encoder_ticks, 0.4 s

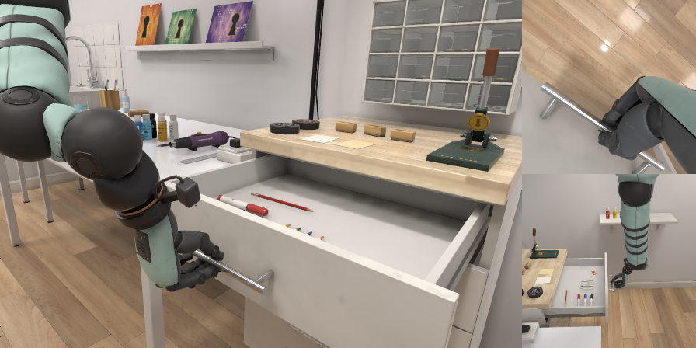R joints 88 13 50 -60 -61 121, 213 -316 30, 82 38 -44, -39 -19 -90, 0, tips 15 39 123, 21 52 126, 5 49 125, -11 53 122, -30 55 109. Torso joints 503. Base. Camera 86 -742 301, 40 87 -29, 91 -41 3
3047,2202,2616,1367,1355,3424,0,15,39,123,21,52,126,5,49,125,-11,53,122,-30,55,109,503,0,0,2048

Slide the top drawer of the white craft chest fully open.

3165,2259,2528,1368,1319,3312,0,19,70,107,19,32,116,5,42,120,-11,48,120,-30,51,109,504,0,0,2048
